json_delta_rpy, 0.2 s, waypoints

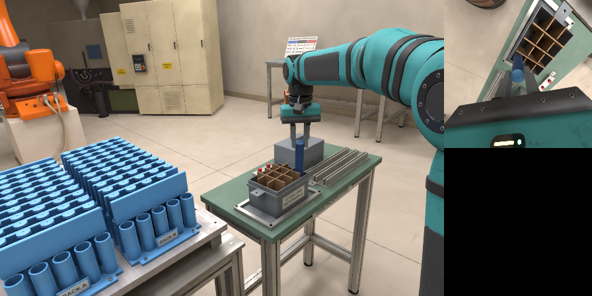R 400 -509 175, -1 0 -100, 93 38 0, 26. Camera 211 358 536, 43 -82 -38, -90 -44 -8

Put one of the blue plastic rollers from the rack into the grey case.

{"arm": {"position": {"x": -0.5, "y": 0.6, "z": -30.4}, "rotation": {"roll": -0.1, "pitch": -0.1, "yaw": 0.0}, "grip": 0.00}}
